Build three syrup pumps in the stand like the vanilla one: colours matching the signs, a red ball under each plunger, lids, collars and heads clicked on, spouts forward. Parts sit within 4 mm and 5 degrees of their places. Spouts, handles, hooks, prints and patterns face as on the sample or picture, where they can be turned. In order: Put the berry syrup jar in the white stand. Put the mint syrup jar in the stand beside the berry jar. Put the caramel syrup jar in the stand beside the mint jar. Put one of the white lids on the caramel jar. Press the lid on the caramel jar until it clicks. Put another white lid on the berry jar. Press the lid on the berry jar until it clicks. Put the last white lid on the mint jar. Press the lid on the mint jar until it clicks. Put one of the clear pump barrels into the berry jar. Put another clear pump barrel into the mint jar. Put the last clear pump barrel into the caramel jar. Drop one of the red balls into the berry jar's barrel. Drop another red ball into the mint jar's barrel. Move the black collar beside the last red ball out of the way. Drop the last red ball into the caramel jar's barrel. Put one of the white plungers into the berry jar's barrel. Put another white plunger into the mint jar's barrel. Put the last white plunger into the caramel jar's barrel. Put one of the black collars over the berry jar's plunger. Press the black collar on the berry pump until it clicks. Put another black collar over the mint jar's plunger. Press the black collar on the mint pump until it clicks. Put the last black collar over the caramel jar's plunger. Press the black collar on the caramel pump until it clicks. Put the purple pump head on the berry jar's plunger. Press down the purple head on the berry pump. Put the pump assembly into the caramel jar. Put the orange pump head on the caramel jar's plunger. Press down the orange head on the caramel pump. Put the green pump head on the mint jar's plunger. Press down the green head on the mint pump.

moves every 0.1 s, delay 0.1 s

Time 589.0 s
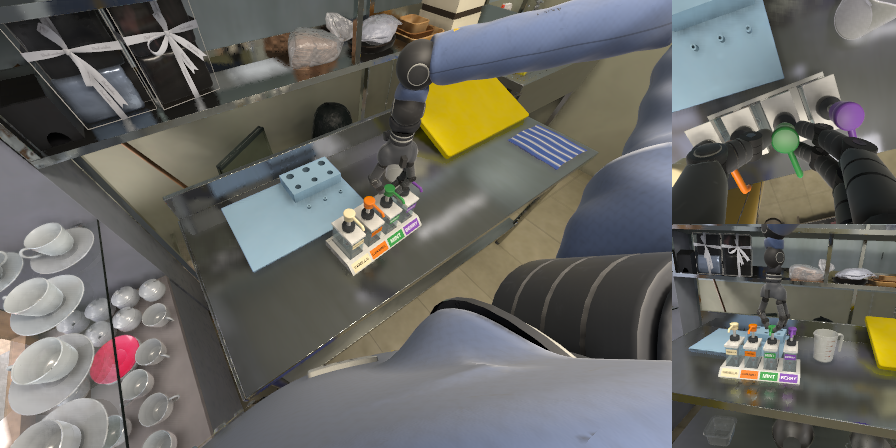C554 R540647400500600500597500524026t500475676i515523677m485523678e637524370 E476553

hold
Rt500510497i500493498m500492498
R500499498t500503499i500498499m500497499
Rt500499500i500501500m500501500
R499497498t500498500i500502500m500502500
R499494498t500497500i500503500m500503500
R500489498t500496500i500504500m500504500e504495496
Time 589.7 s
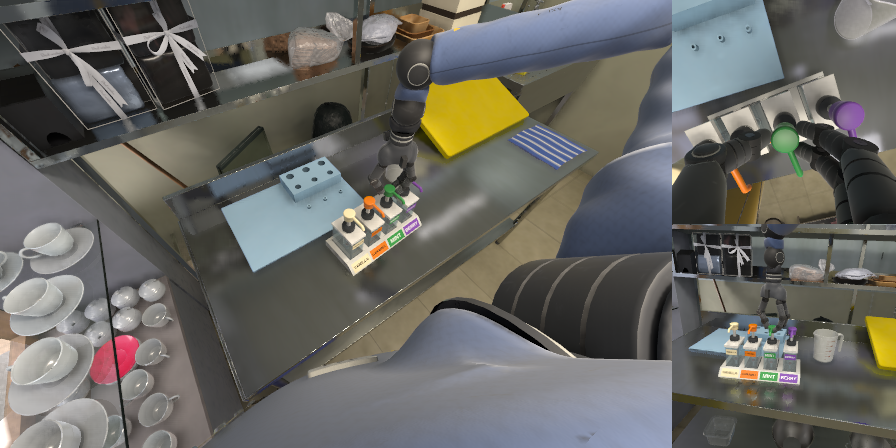C554 R540647399500600500597500524030t500472676i515525678m485525678e637524370 E476553

R500482498i500504500m500504500
R500478499
R500482499i500502500m500502500
R500487499i500502500
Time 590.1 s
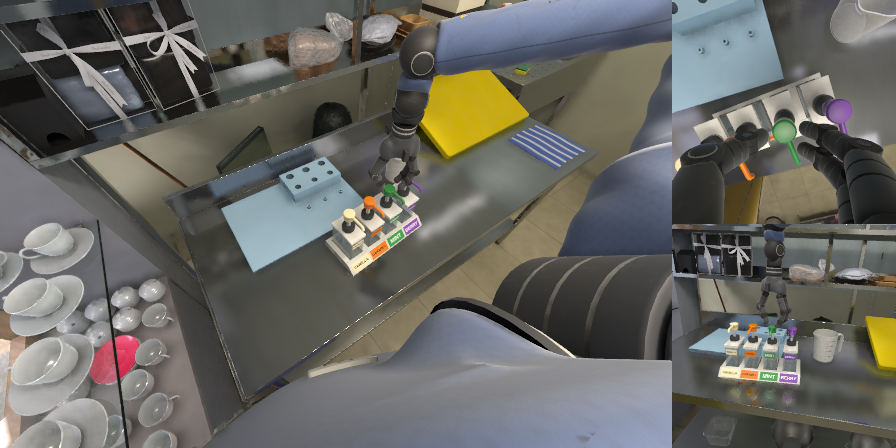C554 R540640400500600500597500524038t500469676i515529678m485529678e638521368 E476553

hold
hold
hold
Rt500505500i500496500m500495500
